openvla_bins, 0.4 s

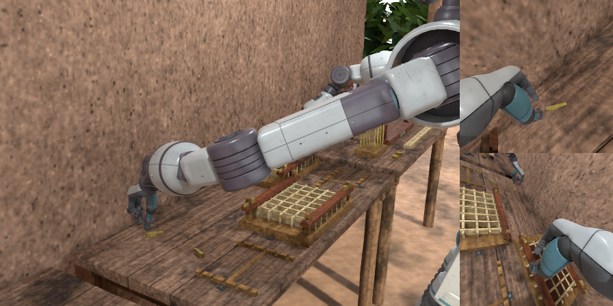R 346 -87 2064, -1 95 30, -98 5 -21, 11, tips 21 36 153, 23 81 154, 9 54 92. L -282 224 1615, -3 95 32, 69 26 -67, 11, tips 21 -36 153, 23 -81 155, 9 -54 93. Base. Camera 754, 0 -95 -30

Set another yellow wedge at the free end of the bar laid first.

128 128 128 128 128 128 24 128 128 128 128 128 128 128 128 128 135 140 137 128 128 128 8 128 123 128 128 132 128 128 128 128 128 128 128
